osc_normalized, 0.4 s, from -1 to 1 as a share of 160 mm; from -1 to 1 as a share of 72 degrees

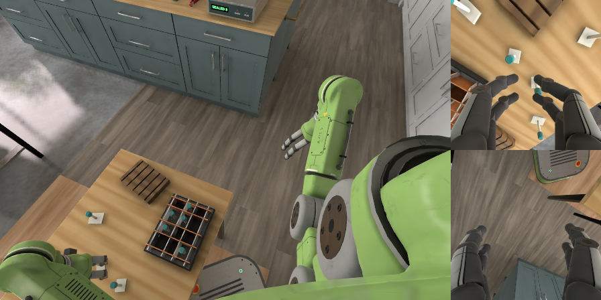R 383 -414 973, 0 0 -100, 19 98 0, 126, tips 18 -74 147, 18 74 147, -18 74 147, -18 -74 147. L 260 331 861, 1 -1 -100, 6 100 -1, 25, tips 18 20 147, 18 -20 147, -18 -20 147, -18 20 147. Base. Camera 97 -23 1597, 51 -17 -84, -32 -95 0

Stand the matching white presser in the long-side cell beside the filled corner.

[0.000, 0.000, 0.000, 0.000, 0.000, 0.000, -1.00, 0.000, 0.000, 0.000, 0.000, 0.000, 0.000, 0.000, 0.000, 0.000, 0.000, 0.000, 0.000, -0.237, 0.577, -0.028, -0.004, -0.002, 0.022, 0.61, 0.000, 0.000, 0.000, 0.000, 0.000, 0.000, 0.000, 0.000, 0.000, 0.000, 0.000, 0.000, 0.000, 0.000, 0.000]
